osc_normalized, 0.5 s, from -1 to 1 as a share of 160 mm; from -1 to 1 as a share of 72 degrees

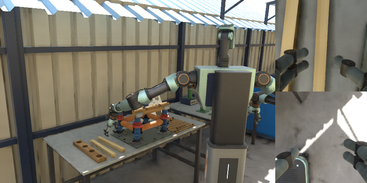R 421 -388 197, 29 0 -96, 0 -100 0, 73, tips 0 -46 145, 12 45 147, -12 45 147. L 367 734 98, 20 21 -96, 73 -68 0, 41, tips 0 29 145, 12 -29 147, -12 -28 146. Base. Camera -1334 490 827, 98 2 -22, 2 -100 1

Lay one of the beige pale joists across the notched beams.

[0.000, 0.000, 0.000, 0.000, 0.000, 0.000, -0.16, 0.000, 0.000, 0.000, 0.000, 0.000, 0.000, 0.000, 0.000, 0.000, 0.000, 0.007, -0.300, 0.000, 0.000, 0.000, 0.37, 0.000, -0.015, 0.005, 0.000, 0.019, 0.001, 0.000, 0.013, 0.000, 0.000, 0.000, 0.000]
